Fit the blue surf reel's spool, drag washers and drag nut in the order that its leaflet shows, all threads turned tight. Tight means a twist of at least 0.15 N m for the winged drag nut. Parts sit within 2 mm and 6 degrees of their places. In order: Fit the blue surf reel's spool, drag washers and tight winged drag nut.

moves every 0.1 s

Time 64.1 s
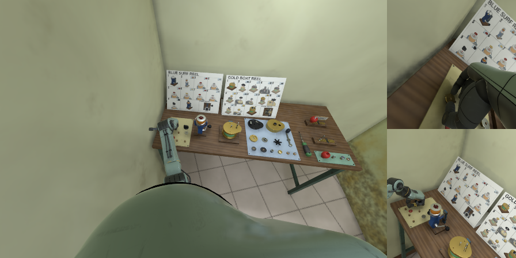C553 R459715404500600503512497599009t522535629i524574631m508552589r487549579e482651290

Rm500500496r500500496
Rt500503499i500497499
Rt500502500m500500496r500500497
Ri501496499m500500496r500500497
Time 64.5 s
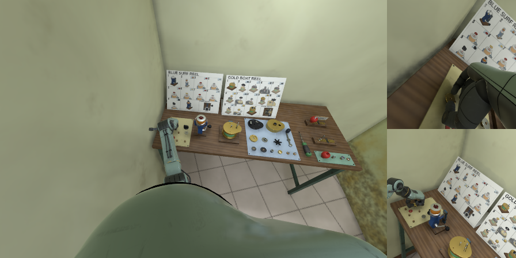C553 R459715404500600503512497599008t523536628i524574630m508553585r487549575e482651290

Rm500500496r500500497
R500499500m500500497r500501497
R501493500
R504485500
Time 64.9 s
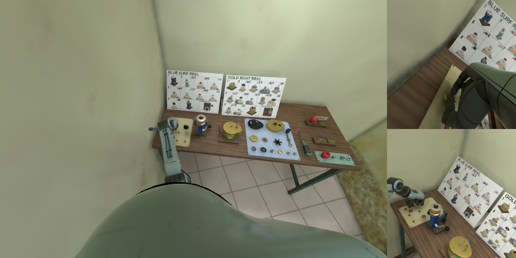C553 R459715404500600502512498599008t523536629i524574630m508553581r487549572e482651289

R510476499
R517470498500499500500
R526465497
R533462497500499500500
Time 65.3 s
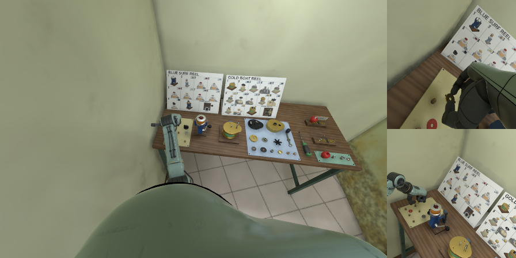C553 R466701404500600503511497599008t523536629i524574630m508553580r487550571e485652287

R535461497
R536461497499499500500
R537461497499499500500
R538461497
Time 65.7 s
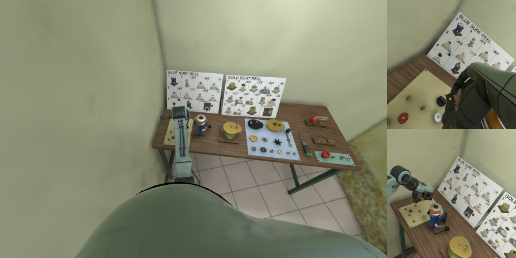C553 R480686402500600503510497599008t523536629i524574630m508553580r487550571e491653288

R539463496499499500500
R540466496
R541473497500499499500
R541482497500498499500
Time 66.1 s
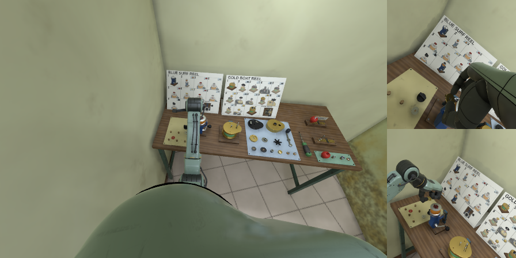C553 R500669400500600504508496600008t523536629i524574630m508553580r487550571e498651291

R533496497
R523507498
R512508499499500500500
hold
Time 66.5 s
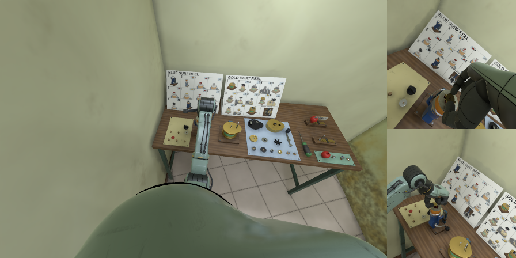C553 R510670399500600503507497600008t523536629i524574630m508553580r487550571e502651291

hold
hold
R502501501500502500500
R503503502500504500500
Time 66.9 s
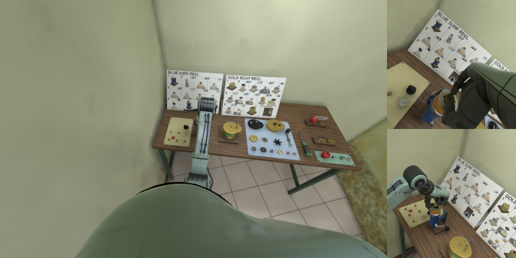C553 R511670400500600503508497600008t523536629i524574630m508553580r487550571e502651291

R503504502500503500500
R501504502
R501504502
R500503501501498500500
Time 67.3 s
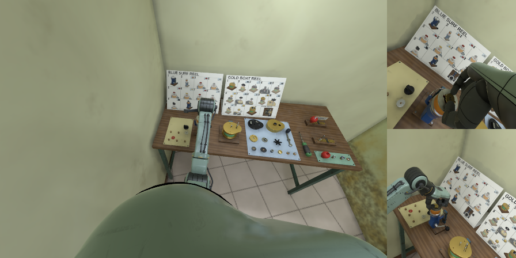C553 R512672400500600502511498599008t523536629i524574630m508553580r487550571e502651291

R500502500
R500501499500500500500
hold
hold
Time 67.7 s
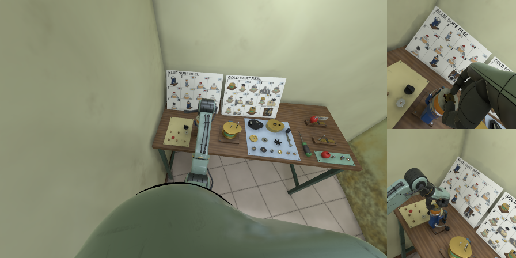C553 R512673400500600503509497600008t523536629i524574630m508553580r487550571e502651290

Ri500498499m500500499r500501499
Rt500501500i500499500r500501500
R500499500t500499500i500501500m500500501r500499500
Rm500500501r500499501
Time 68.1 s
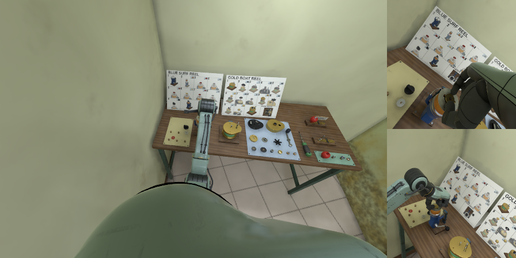C553 R512673400500600503509497600008t523536629i524574631m508553580r487550571e502651290

Rt500498500i500502500
Rt500497500i499505500m500500503r500500503
Rt500496500i499506500m500500506r500499505
Rt500498500m500500507r500499506
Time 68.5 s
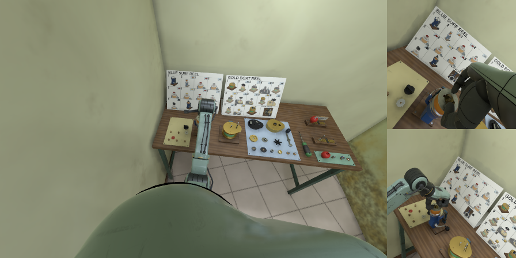C553 R512672400500600503509497600015t523532629i523580630m508552585r487549575e502651291

Rm500500505r500499505
Rm500500503
Rr500500502
R500499500m500500501
hold
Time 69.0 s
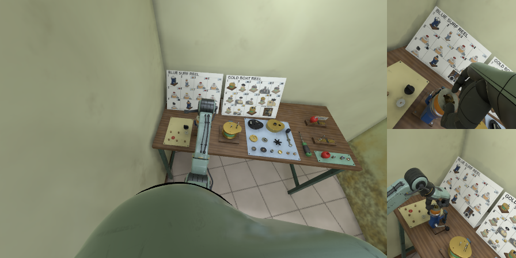C553 R512672400500600503509497600015t523532629i523581631m508552589r487548579e502651291

hold
hold
R494491499
R487484497
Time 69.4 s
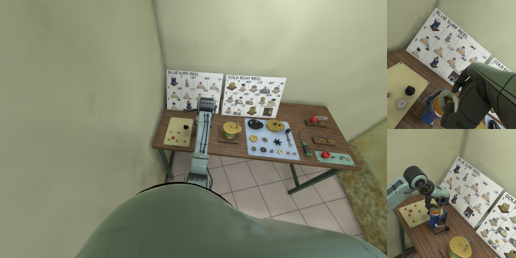C553 R510669400500600503510497599015t523532629i523581631m508552589r487548580e502651291

R474486495500501500500
R463495493500503500500
R457508493499504500500
R455520493499504500500
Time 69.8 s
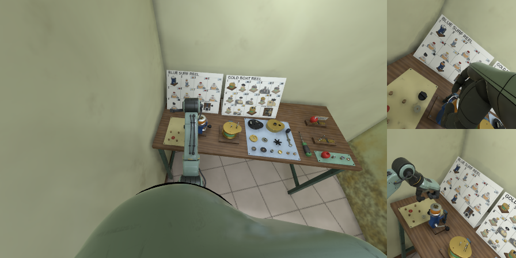C553 R496669398500600503513497599015t523532629i523581631m508552589r487548580e496652289

R458530493500503500500
R463536493500502500500
R465539494500502500500
R467541494500502500500
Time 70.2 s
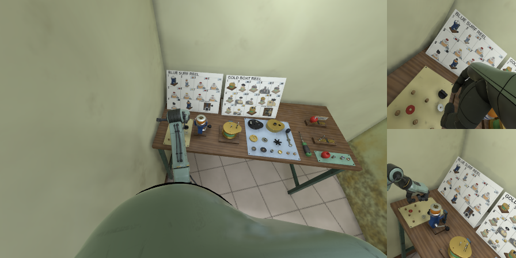C553 R477686394501600502518498598015t523532629i523581631m508552589r487548580e489655282

R469542494501502500500
R472540495501502500500
R476534496500502501500
R481527496500502501500
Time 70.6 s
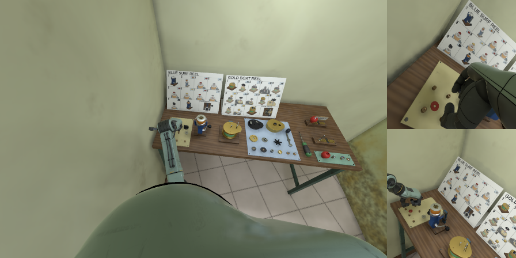C553 R465703392501600502521498598015t523532629i523581631m508552589r487548580e486656278

R490515498
R497505499
hold
hold
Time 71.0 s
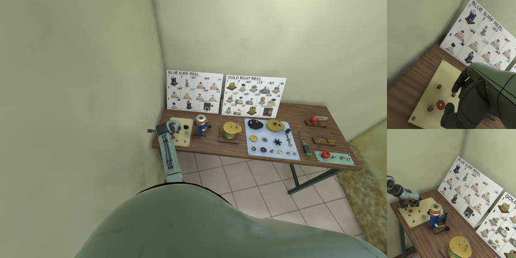C553 R464705392500600502522498598015t523532629i523581631m508552589r487548580e485657278

R501512500
R500524501
R500526501
R500521501
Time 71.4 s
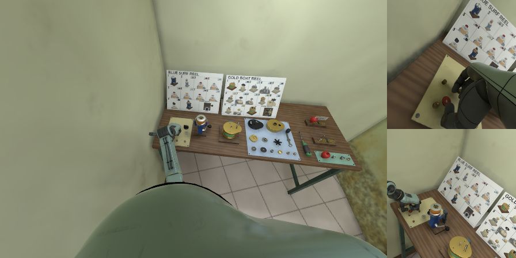C553 R464715392501600502522498598015t523532629i523581631m508552589r487548580e485657278

R500515500
R500509500
R500504499
hold
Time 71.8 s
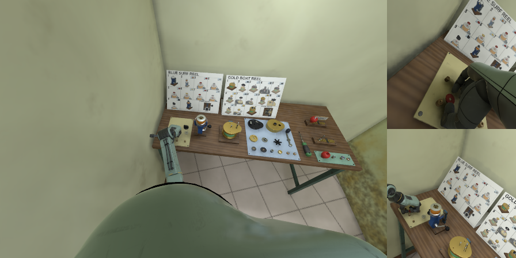C553 R464718392500600503522497598015t523532628i523581630m508552589r487548580e485657278

Rt499499500
hold
Rt500501500i500499500
R500501500t500505500i500495500
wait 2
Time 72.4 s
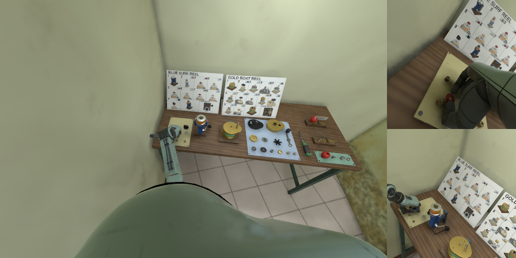C553 R464718392500600503522497598010t522536628i523577630m508552589r487548580e485657278

Ri500496500
R500501500i500496501
Rt500501501i500496501
Rt500499499i500499499
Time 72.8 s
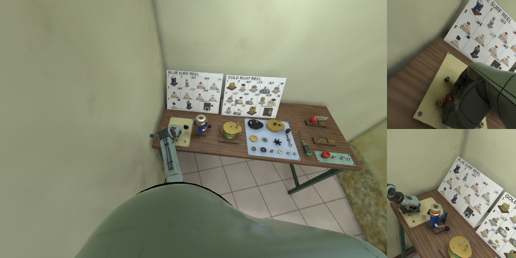C553 R464718392500600503522497598008t522536629i524574631m508552589r487548580e485657278

Rt501502498i501498498m500500497r500500497
Rm500500496r500500496
Rt501504499i501496499
Rt500503499m500500496r500500496
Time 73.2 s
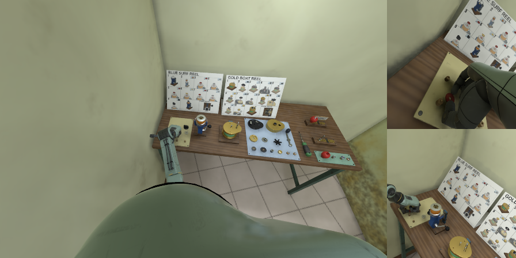C553 R464718392500600503522497598008t523536628i524575630m508552586r487548576e485657278

Rm500500496
Rm500500496r500500497
Rm500500496r500501497
R500500500
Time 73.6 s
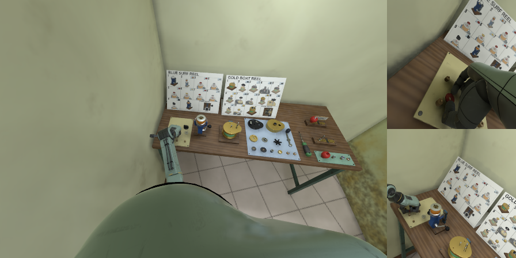C553 R464718392500600503522497598008t523536628i524575630m508553580r487549572e485657278

R501493500m500500496r500501497
R503484501
R507474502m500501497r500501497
R512466502
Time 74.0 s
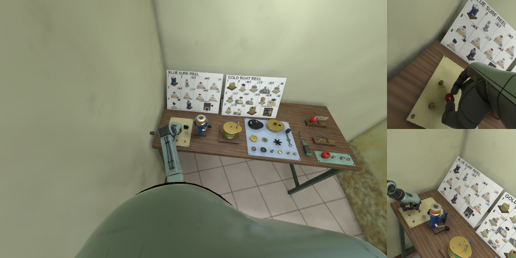C553 R466709392500600503522497598008t523536628i524574631m508553576r487550568e486657277

R519459503
R524455504m500501500r499502499
R527453504
R528453504
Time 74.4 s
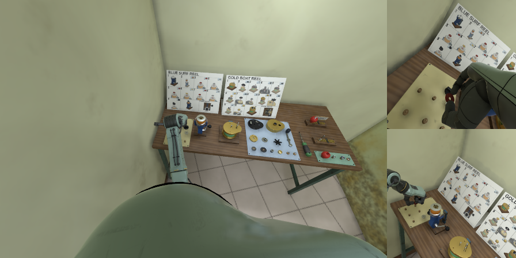C553 R477689394500600503522497598009t523536628i524574631m508554576r486552567e488656279

R529454505
R532456506
R536460506
R540466507
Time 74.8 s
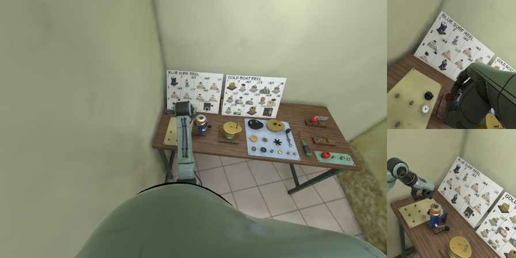C553 R489673396500600503522497598009t523536628i524574631m508554576r486552567e492653286

R544479507
R544492507
R535503506
R525509504
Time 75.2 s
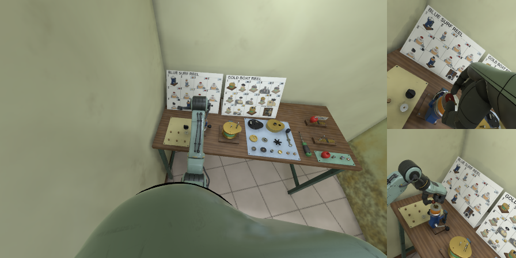C553 R508668399500600502522498598009t523536628i524574631m508554576r486552567e499651291

R513507501
R503502500
hold
hold
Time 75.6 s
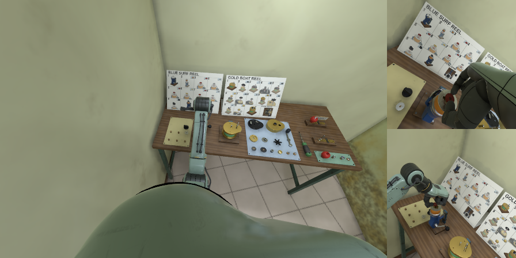C553 R511670399500600502522498598009t523536628i524574631m508554576r486552567e501651291

R501502501
R503504501
R503504501
R502504502
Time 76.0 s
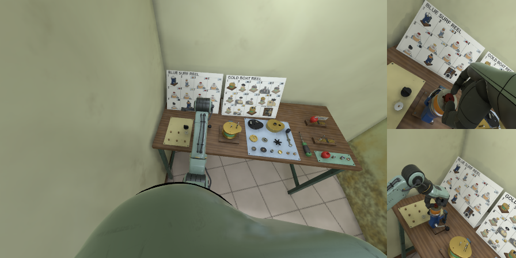C553 R512671400500600502522498598009t523536628i524574631m508554576r486552567e501651291

R501505501
R501504500
R500502500
R500501500
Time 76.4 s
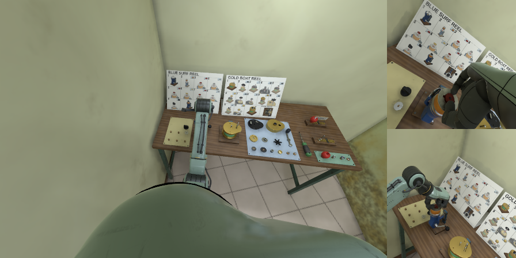C553 R512672400500600502522498598009t523536628i524574631m508554576r486552567e501651290

hold
hold
Ri500497498
R500499500t500501500i500499500
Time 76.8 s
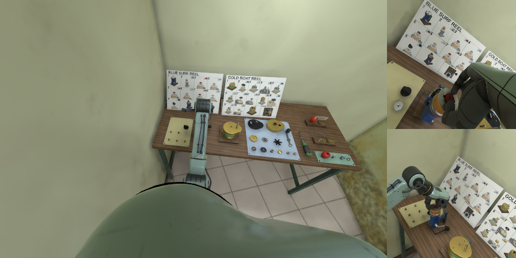C553 R512673400500600502522498598009t523536628i524574631m508554576r486552567e501651290

Rt500499500i500501500
hold
Rt500498500i500502500
Rt500496500i499505500m500499505r500498505
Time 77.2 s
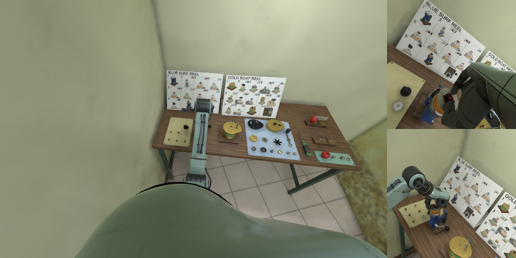C553 R512672400500600502522498598011t523535628i524576631m508554576r486552567e501651290

Ri499506500m500498509r501496508
Ri499504500m500498509r501497509
Rm500500507r500499507
R500499500m500500505r500500505
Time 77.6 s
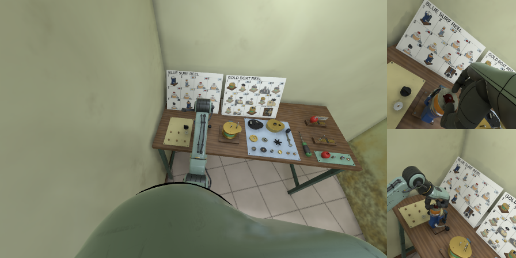C553 R512672400500600502522498598016t523532628i523581631m508552586r487548577e501651290

Rt499500500
hold
Rm500500501
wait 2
R496492500501499500500
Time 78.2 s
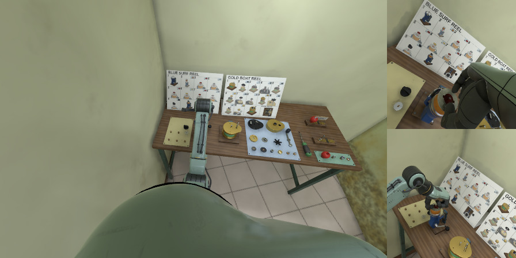C553 R512672400500600502522498598016t522532628i523581631m508552589r487548579e501651290

R492485500501497499500
R486487500501493497500
R481492501501489495500
R478497501501486493500
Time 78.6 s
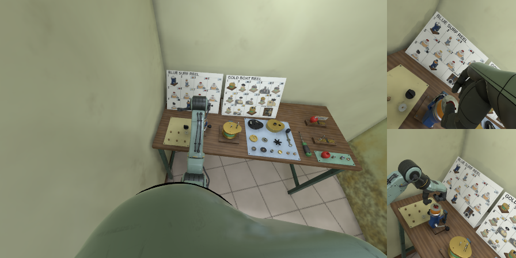C553 R505667401506600505509494599016t522532628i523581631m508552589r487548579e499651291

R479501501502484493500
R483506500502484493500
R486509500502484493500
R487513500502484493500
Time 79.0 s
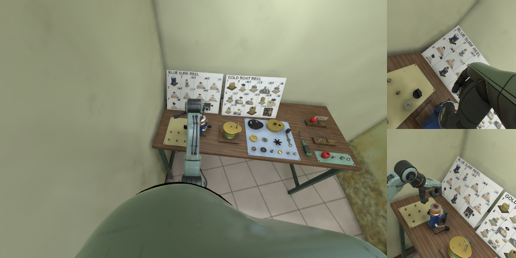C553 R498670401516598511483492598016t522532628i523581631m508552589r487548579e497652289

R487518500502484493500
R487523500502484494500
R488526500502484494500
R488530500503484493500
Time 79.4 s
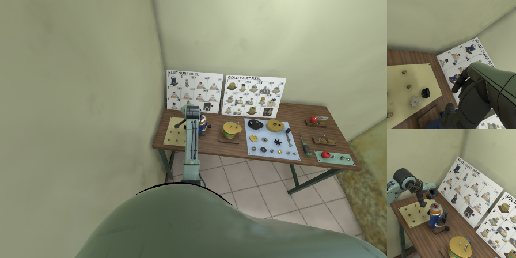C553 R493679401522596517461493592016t522532628i523581631m508552589r487548579e496654285

R488534499503484493500
R489538499502484493500
R490539500502485494500
R492533499502487495500
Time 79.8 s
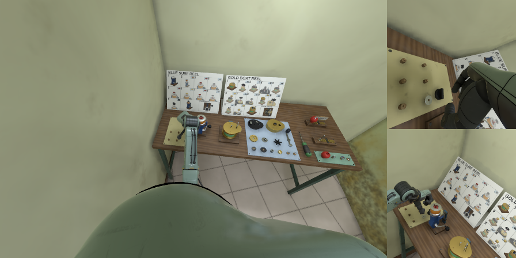C553 R489695402527593526439495579016t522532628i523581631m508552589r487548579e495656281

R495524499502489496500
R498512500501494498500
hold
R500500500
hold
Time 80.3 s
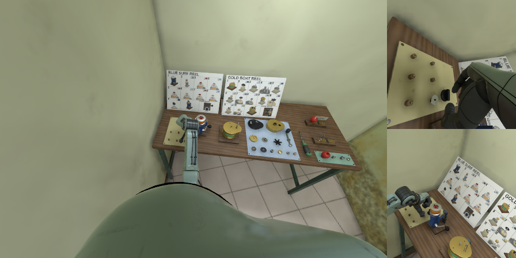C553 R487701402528591530432497573016t522532628i523581631m508552589r487548579e495656280

R500502500
R499512500
R499523501
R499526501
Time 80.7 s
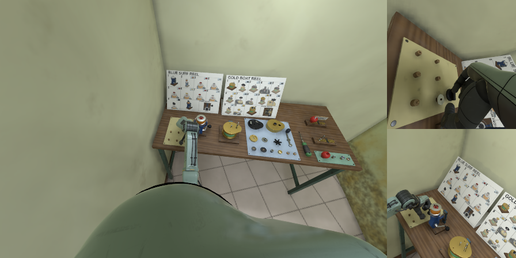C553 R487708402528591530432497573016t522532628i523581631m508552589r487548579e495656280

R500522501
R500515500
R500508500
R500504500
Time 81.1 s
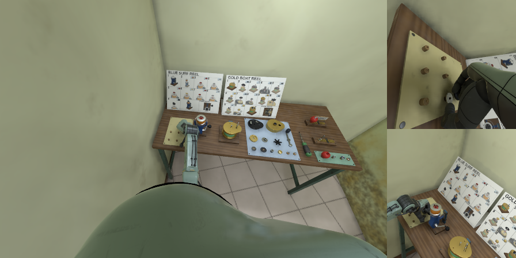C553 R487714402528591530432497573016t522532628i523581631m508552589r487548579e495656280

R500501500
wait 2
Rt500501500i500498500
Rt500505500i500495500
hold
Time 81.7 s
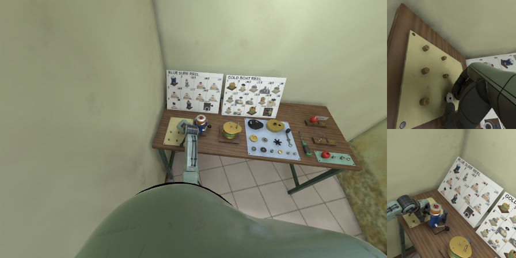C553 R487714402528591530432497573012t522534628i523578631m508552589r487548579e495656280

Ri501495500
Ri501495500
Rt500501500i501495500
Rt500498500i500499499
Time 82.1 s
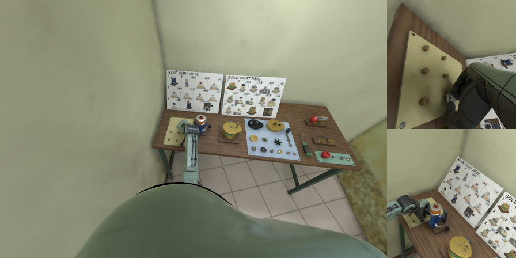C553 R487714402528591530432497573008t522536629i524573631m508552589r487548579e495656280

Rt501501499i500498498m500500498r500500498
Rt501502498i500498498m500499496r500500496
Rt501504499i501496499
Rt500502499i501497499m500500496r500500496
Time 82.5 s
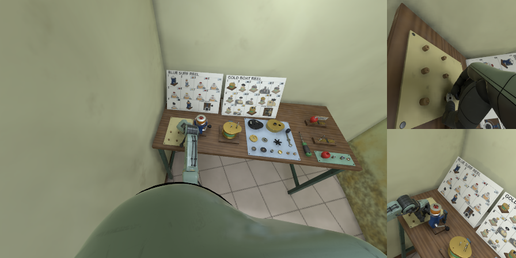C553 R487714402528591530432497573007t523536628i524574630m508551586r487549576e495656280

Rm500500496r500500497
Rt499501499i500497499r500501497
R500499500m500501498r500501499
R500493500
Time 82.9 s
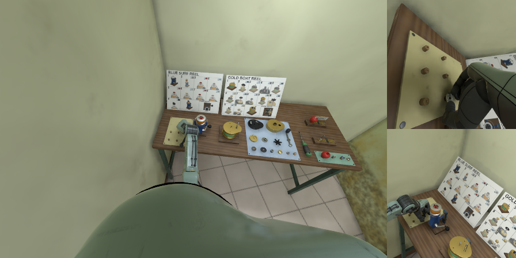C553 R487714402528591530432497573007t522536628i524574631m508552582r487549573e495656280

R500485500
R501481500500505500500
R501481500500511500500
R501479500500514500500
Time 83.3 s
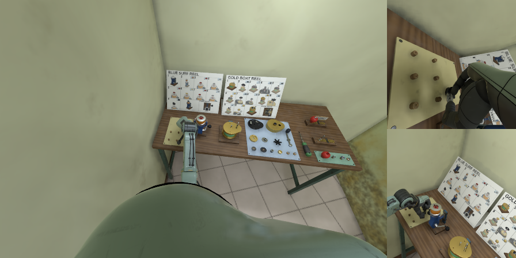C553 R487705402530591527440496580008t522536628i524574631m508553582r487549573e494656279

R502475501500517500500
R503473501500518499500
R503473501500519499500t500502499i501496498m500500499r500501499
R503474500500519500500i501495498m500500498r500501498
